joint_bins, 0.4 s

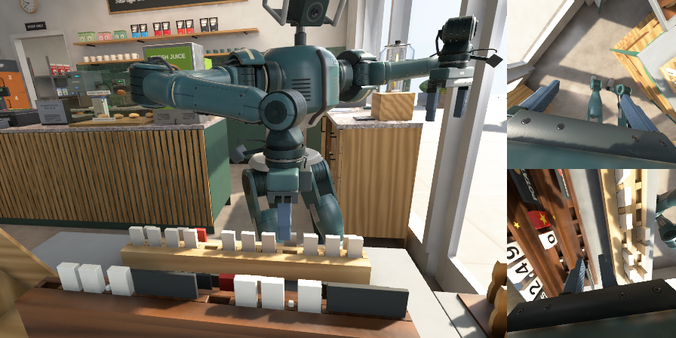R joints 92 61 -101 99 -91 81 -18, 465 -324 163, 0 0 -100, -83 56 0, 26. L joints 97 60 -79 120 -78 103 -118, 373 238 307, 0 0 -100, 0 -100 0, 110. Torso joints 404. Base. Camera 839 -545 414, -87 38 -30, 42 91 -5

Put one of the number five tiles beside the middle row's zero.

121 111 117 163 111 114 183 60 128 128 128 128 128 128 128 255 128 128 128 128
